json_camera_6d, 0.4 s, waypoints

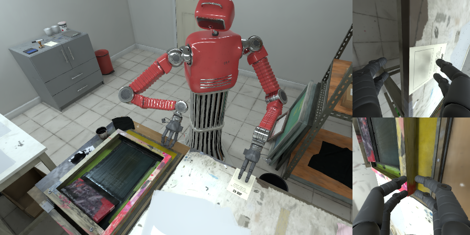R -55 159 1129, -36 93 3, 40 13 91, 15, tips 18 -16 147, 18 16 147, -18 15 147, -18 -15 146. L 368 309 1047, -31 94 14, -45 -2 -89, 105, tips 18 60 147, 18 -61 147, -18 -61 147, -18 61 147. Camera 946, -5 -73 -68
{"right": {"position": [-0.055, 0.159, 1.129], "rotation": [-0.839, -0.343, 0.421, 0.403, 0.126, 0.906], "gripper": 0.015, "thumb": [0.018, -0.016, 0.147], "index": [0.018, 0.016, 0.147], "middle": [-0.018, 0.015, 0.147], "ring": [-0.018, -0.015, 0.146]}, "left": {"position": [0.368, 0.309, 1.047], "rotation": [0.837, 0.341, -0.427, -0.449, -0.018, -0.893], "gripper": 0.105, "thumb": [0.018, 0.060, 0.147], "index": [0.018, -0.061, 0.147], "middle": [-0.018, -0.061, 0.147], "ring": [-0.018, 0.061, 0.147]}}

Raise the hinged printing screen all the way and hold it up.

{"right": {"position": [-0.055, 0.166, 1.131], "rotation": [-0.839, -0.343, 0.421, 0.403, 0.126, 0.906], "gripper": 0.015, "thumb": [0.018, -0.016, 0.147], "index": [0.018, 0.016, 0.147], "middle": [-0.018, 0.015, 0.147], "ring": [-0.018, -0.015, 0.147]}, "left": {"position": [0.369, 0.311, 1.052], "rotation": [0.837, 0.341, -0.427, -0.449, -0.018, -0.894], "gripper": 0.105, "thumb": [0.018, 0.060, 0.147], "index": [0.018, -0.061, 0.147], "middle": [-0.018, -0.061, 0.147], "ring": [-0.018, 0.061, 0.147]}}
